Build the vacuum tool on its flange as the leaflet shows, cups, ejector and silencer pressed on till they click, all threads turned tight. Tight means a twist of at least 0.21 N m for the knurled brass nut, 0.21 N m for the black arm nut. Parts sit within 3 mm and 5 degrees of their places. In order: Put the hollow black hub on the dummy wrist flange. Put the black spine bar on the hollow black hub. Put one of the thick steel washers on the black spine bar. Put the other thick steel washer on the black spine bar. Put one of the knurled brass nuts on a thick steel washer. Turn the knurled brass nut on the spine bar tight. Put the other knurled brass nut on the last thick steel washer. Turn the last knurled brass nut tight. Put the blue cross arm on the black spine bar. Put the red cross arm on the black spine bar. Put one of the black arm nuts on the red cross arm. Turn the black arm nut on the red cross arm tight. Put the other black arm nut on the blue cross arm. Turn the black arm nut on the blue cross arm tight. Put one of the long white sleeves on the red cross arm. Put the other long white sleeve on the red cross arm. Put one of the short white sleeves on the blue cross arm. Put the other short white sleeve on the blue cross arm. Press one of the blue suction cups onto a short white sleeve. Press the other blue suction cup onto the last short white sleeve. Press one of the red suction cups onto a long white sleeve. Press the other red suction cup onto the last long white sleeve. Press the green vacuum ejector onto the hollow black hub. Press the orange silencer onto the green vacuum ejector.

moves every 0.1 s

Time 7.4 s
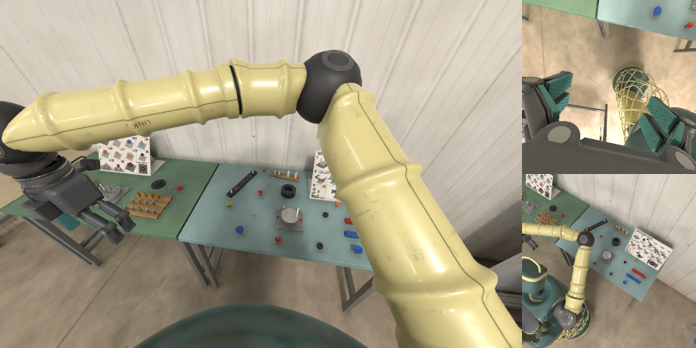C540 R411587301500600501597500474112e530522325 E515540

B543503579
B543503578
B542503575
B540503571
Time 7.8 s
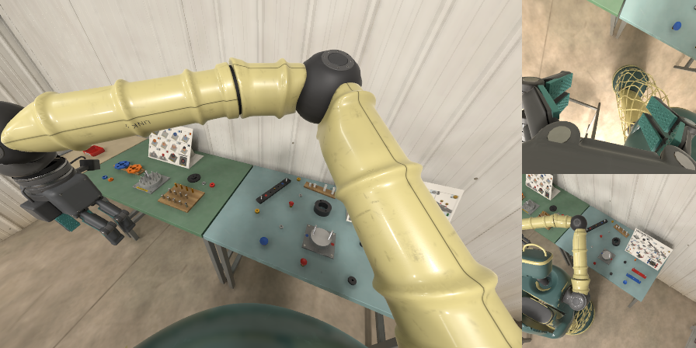C540 R411587301500600501597500474112e530522325 E515540

B536502565
B532502557
B527502550
B521501539
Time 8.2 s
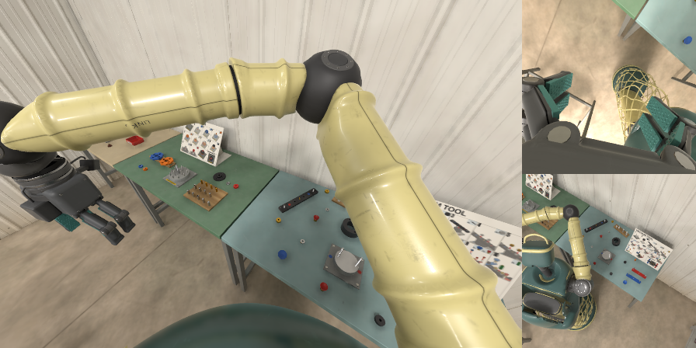C540 R411587301500600501597500474112e529522326 E515540

R501500499 B516501527
B510501517
R501499500
hold
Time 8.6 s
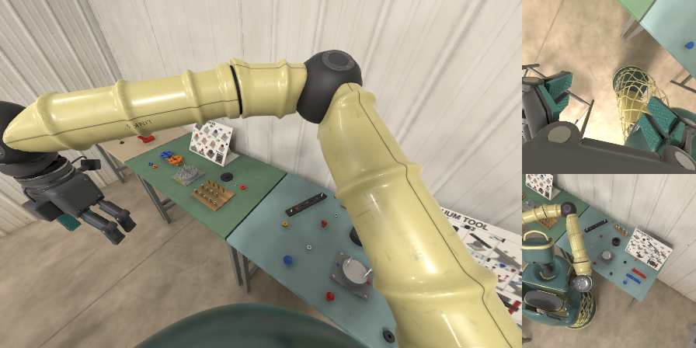C540 R411587301500600501597500474112e528522328 E515540

hold
hold
hold
hold
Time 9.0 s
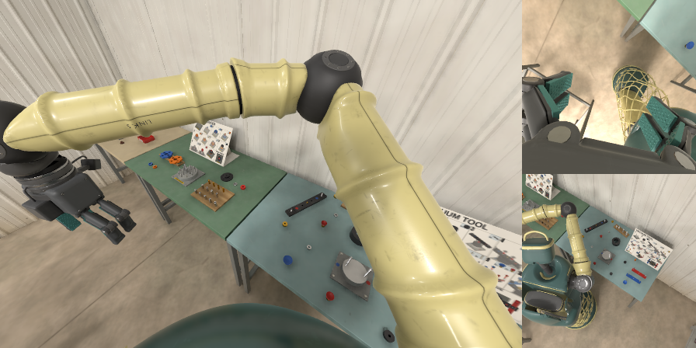C540 R411587301500600501597500474112e528522328 E515540

hold
hold
E489504
E463513
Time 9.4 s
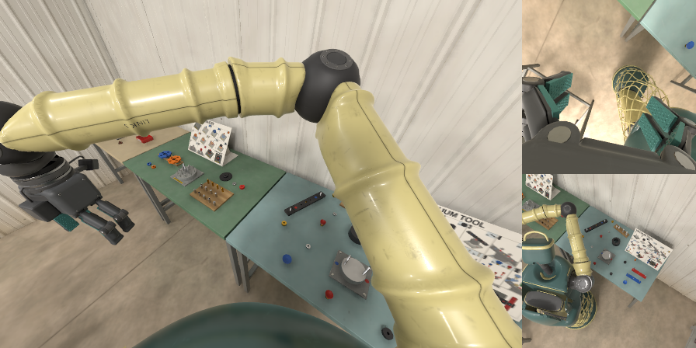C540 R409587300500600501597500476112e525522329 E514540

E429525
E398536
E378543
E373545
